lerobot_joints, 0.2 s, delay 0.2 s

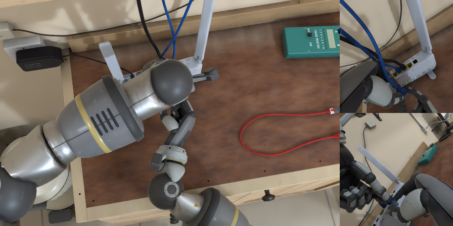R joints 34 29 -40 118 -48 -70 159, 652 -156 93, 95 32 -5, 32 -95 0, 3, tips 13 30 104, 13 53 105, 6 38 53, -8 36 47, -18 35 43. L joints 104 -7 -82 66 57 -93 86, 660 -154 114, -20 -8 -98, -94 -27 21, 0, tips 10 -32 104, 14 -47 106, 5 -38 53, -8 -35 48, -18 -35 43. Torso joints 194. Camera 366 -114 916, 29 -5 -96, -17 -99 0
{"right_j1.pos": 34.0, "right_j2.pos": 28.8, "right_j3.pos": -40.2, "right_j4.pos": 117.8, "right_j5.pos": -47.8, "right_j6.pos": -69.9, "right_j7.pos": 158.9, "right_grip.pos": 3, "right_thumb_x.pos": 12.8, "right_thumb_y.pos": 30.0, "right_thumb_z.pos": 103.7, "right_index_x.pos": 13.0, "right_index_y.pos": 52.7, "right_index_z.pos": 104.8, "right_middle_x.pos": 5.5, "right_middle_y.pos": 37.9, "right_middle_z.pos": 53.1, "right_ring_x.pos": -8.5, "right_ring_y.pos": 35.5, "right_ring_z.pos": 47.2, "right_little_x.pos": -18.2, "right_little_y.pos": 34.8, "right_little_z.pos": 42.5, "left_j1.pos": 103.8, "left_j2.pos": -6.6, "left_j3.pos": -81.8, "left_j4.pos": 65.7, "left_j5.pos": 56.7, "left_j6.pos": -92.9, "left_j7.pos": 86.0, "left_grip.pos": 0, "left_thumb_x.pos": 10.5, "left_thumb_y.pos": -31.7, "left_thumb_z.pos": 104.1, "left_index_x.pos": 13.9, "left_index_y.pos": -46.7, "left_index_z.pos": 105.6, "left_middle_x.pos": 5.2, "left_middle_y.pos": -37.8, "left_middle_z.pos": 53.0, "left_ring_x.pos": -8.3, "left_ring_y.pos": -35.3, "left_ring_z.pos": 47.6, "left_little_x.pos": -18.3, "left_little_y.pos": -34.9, "left_little_z.pos": 42.8, "t1.pos": 193.9}

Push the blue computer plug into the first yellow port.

{"right_j1.pos": 33.8, "right_j2.pos": 29.2, "right_j3.pos": -40.0, "right_j4.pos": 119.4, "right_j5.pos": -45.3, "right_j6.pos": -71.3, "right_j7.pos": 156.5, "right_grip.pos": 6, "right_thumb_x.pos": 12.0, "right_thumb_y.pos": 28.7, "right_thumb_z.pos": 103.6, "right_index_x.pos": 13.0, "right_index_y.pos": 53.1, "right_index_z.pos": 104.4, "right_middle_x.pos": 5.5, "right_middle_y.pos": 37.9, "right_middle_z.pos": 53.0, "right_ring_x.pos": -8.8, "right_ring_y.pos": 34.9, "right_ring_z.pos": 47.0, "right_little_x.pos": -17.9, "right_little_y.pos": 34.8, "right_little_z.pos": 42.4, "left_j1.pos": 104.8, "left_j2.pos": -5.5, "left_j3.pos": -82.9, "left_j4.pos": 67.0, "left_j5.pos": 57.0, "left_j6.pos": -91.3, "left_j7.pos": 84.8, "left_grip.pos": 0, "left_thumb_x.pos": 14.2, "left_thumb_y.pos": -49.2, "left_thumb_z.pos": 97.0, "left_index_x.pos": 16.5, "left_index_y.pos": -27.4, "left_index_z.pos": 96.9, "left_middle_x.pos": 5.2, "left_middle_y.pos": -37.7, "left_middle_z.pos": 52.9, "left_ring_x.pos": -8.4, "left_ring_y.pos": -35.7, "left_ring_z.pos": 47.2, "left_little_x.pos": -17.9, "left_little_y.pos": -34.8, "left_little_z.pos": 42.8, "t1.pos": 193.7}
